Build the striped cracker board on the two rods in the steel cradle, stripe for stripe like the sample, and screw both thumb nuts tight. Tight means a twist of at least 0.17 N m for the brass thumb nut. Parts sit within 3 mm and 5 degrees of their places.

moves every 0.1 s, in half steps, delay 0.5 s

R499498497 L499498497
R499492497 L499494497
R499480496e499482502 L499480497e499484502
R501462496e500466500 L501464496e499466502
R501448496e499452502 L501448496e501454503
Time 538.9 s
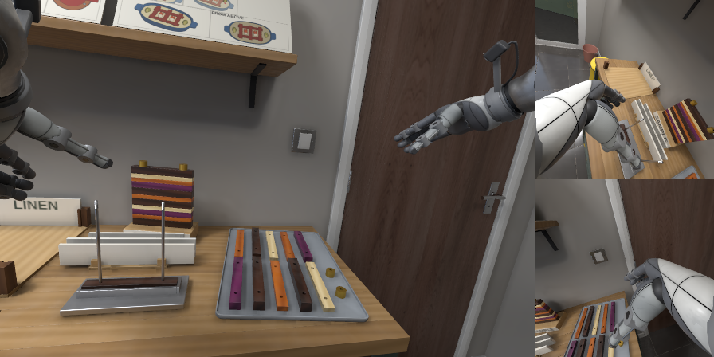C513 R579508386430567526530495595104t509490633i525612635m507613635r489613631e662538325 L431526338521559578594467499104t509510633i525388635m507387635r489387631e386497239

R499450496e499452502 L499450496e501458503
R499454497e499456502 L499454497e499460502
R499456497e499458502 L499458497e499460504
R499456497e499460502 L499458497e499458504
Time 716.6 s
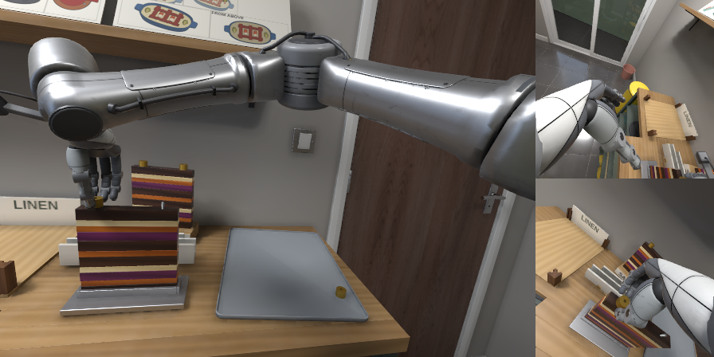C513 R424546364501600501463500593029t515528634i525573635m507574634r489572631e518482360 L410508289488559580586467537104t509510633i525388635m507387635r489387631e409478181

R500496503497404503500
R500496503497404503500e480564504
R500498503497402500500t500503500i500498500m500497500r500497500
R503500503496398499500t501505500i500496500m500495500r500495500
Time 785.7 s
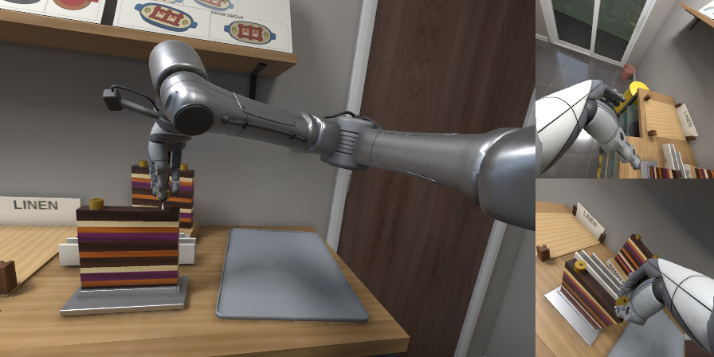C513 R454542370500600500456500590016t516533634i525564636m507566636r489560631e547511379 L410508289488559580586467538104t509510633i525388635m507387635r489387631e409478181

Rt498512497
R504500501t498512497
Rt498511497
R501498501t498510497
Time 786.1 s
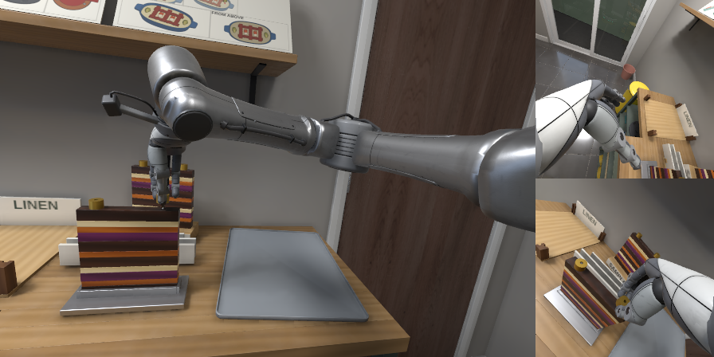C513 R454543370500600500457500590016t516533634i524564635m507566635r489560631e546512379 L410508289488559580586467538104t509510633i525388635m507387635r489387631e409478181

R500498500t498509498
R500500497t498508498i499496499
R503500497t498508498
R505500497t498508498i499497499m500496499
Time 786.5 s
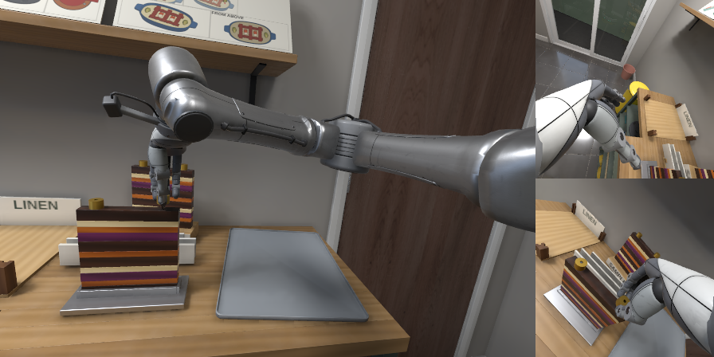C513 R454544370500600500457500590016t516533634i525564636m507567636r489560631e547512379 L410508289488559580586467538104t509510633i525388635m507387635r489387631e409478181

R504504498t498508498
R503508500t498508498
R501508501t498507498i500497499m500496498
R503506500t498507498
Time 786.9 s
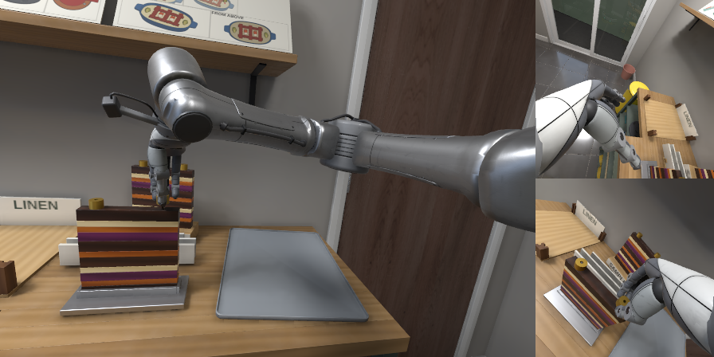C513 R454544370500600500457500590016t516533634i525564636m507566635r489560631e546512379 L410508289488559580586467538104t509510633i525388635m507387635r489387631e409478181

Rt498507498i500498499
Rt498508498
Rt498509497i499497499
Rt498510497
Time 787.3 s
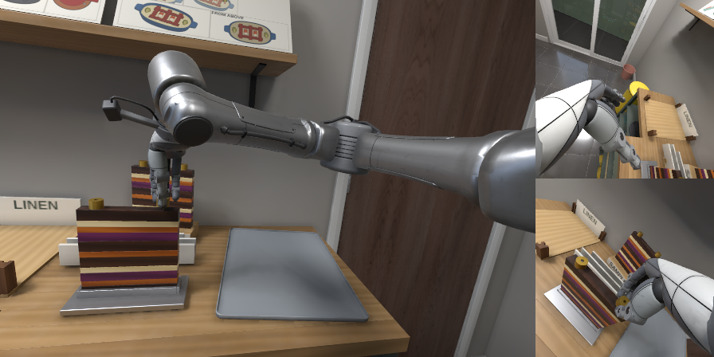C513 R454545370500600500457500590016t516533634i525564636m507566636r489560631e547513379 L410508289488559580586467538104t509510633i525388635m507387635r489387631e409478181

R501500499500510500500t499506498i499498499m500497499e494488497
R501500499500544500500t500501500i500499500m500499500e467452489 Le497506506
R501498499500566500500t500499500i501501500m500501500e449430479
R501498499503546500500t500499500r500501500
R503498500503504500500t500499500i500502500m500501500r500502500e497476497
R506500500500450500500t500499500i500502500e545482516
